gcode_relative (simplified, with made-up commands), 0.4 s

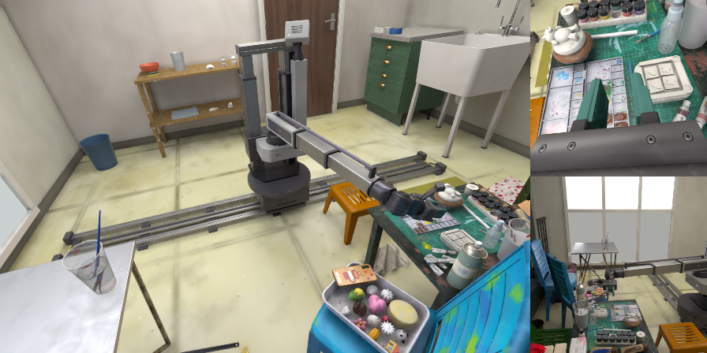R 902 322 124, 6 91 -40, 100 -7 0, 30. Base. Camera 1428 -419 797, -81 18 -56, 27 96 -8

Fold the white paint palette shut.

G91 G1 X0.0 Y-0.1 Z-39.4
